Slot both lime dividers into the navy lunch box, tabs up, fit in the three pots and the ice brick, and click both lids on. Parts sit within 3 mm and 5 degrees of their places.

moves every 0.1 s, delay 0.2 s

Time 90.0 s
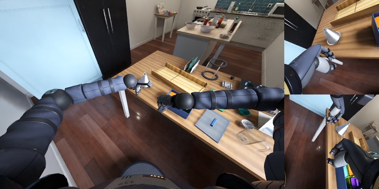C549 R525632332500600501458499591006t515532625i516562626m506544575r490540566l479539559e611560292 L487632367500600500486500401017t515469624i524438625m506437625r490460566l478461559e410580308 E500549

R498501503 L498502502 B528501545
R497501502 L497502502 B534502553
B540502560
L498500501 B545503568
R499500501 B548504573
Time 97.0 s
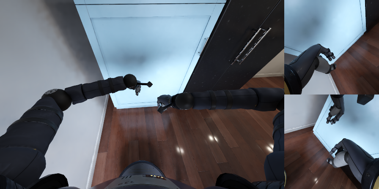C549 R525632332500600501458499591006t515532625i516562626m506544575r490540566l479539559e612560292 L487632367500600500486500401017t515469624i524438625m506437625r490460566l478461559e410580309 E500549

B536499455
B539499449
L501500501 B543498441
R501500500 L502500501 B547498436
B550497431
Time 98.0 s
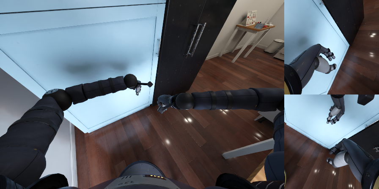C549 R525632332500600501458499591006t515532625i516562626m506544575r490540566l479539559e612560292 L488632367500600500486500401017t515469624i524438625m506437625r490460566l478461559e411580308 E500549

B561495417
B562495417
R501500500 L501500499 B562495415
B562495416
B561495417
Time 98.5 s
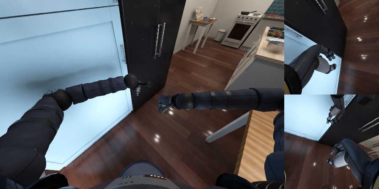C549 R525632332500600501458499591006t515532625i516562626m506544575r490540566l479539559e612560291 L488632367500600500486500401017t515469624i524438625m506437625r490460566l478461559e411580308 E500549

B560495419
B558495421
B555495425
B553495429
B550496434
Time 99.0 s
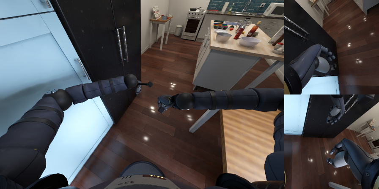C549 R526632332500600500458499591006t515532625i516562626m506544575r490540566l479539559e612560291 L488633367500600500486500401017t515469624i524438625m506437625r490460566l478461559e410580308 E500549

L500499499 B547496440
B544497444
B540497450
R499499499 B535498456
B531498462
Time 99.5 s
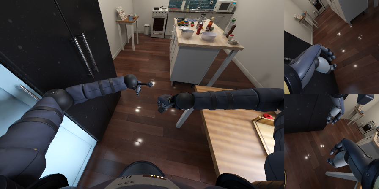C549 R526632332500600500458499591006t515532625i516562626m506544575r490540566l479539559e612560291 L488632367500600500486500401017t515469624i524438625m506437625r490460566l478461559e410580308 E500549

L499499498 B527498469
B522499476
B517499483
R498499499 L498499499 B512499488
B507499492
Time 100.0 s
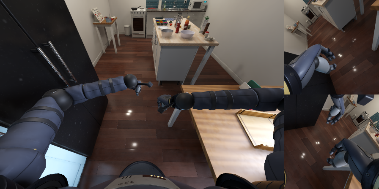C549 R525632332499600500458499591006t515532625i516562626m506544575r490540566l479539559e611560291 L488633367500600500486500401017t515469624i524438625m506437625r490460566l478461559e410580308 E500549

hold
hold
R500500499 L499499499
hold
hold
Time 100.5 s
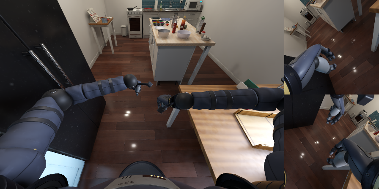C549 R525632332500600501458499591006t515532625i516562626m506544575r490540566l479539559e611560292 L488632367500600500486500401017t515469624i524438625m506437625r490460566l478461559e410580308 E500549

hold
hold
hold
B500500500
B502500500
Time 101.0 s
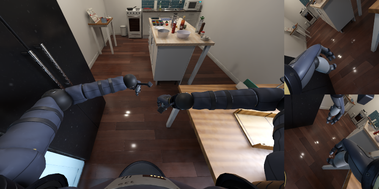C549 R525632332500600501458499591006t515532625i516562626m506544575r490540566l479539559e611560292 L487632367500600500486500401017t515469624i524438625m506437625r490460566l478461559e410580308 E500549

B507500501
B513500502
B520500505
B526500508
B532501511
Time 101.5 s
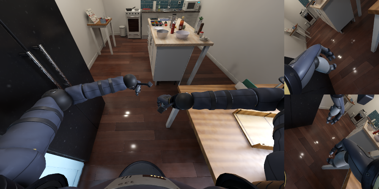C548 R525632333500600501458499591006t515532625i516562626m506544575r490540566l479539559e611560293 L487632367500600500486500401017t515469624i524438625m506437625r490460566l478461559e410581309 E500549

B537501512
B543501511
B548502511
B552502511
B556502509
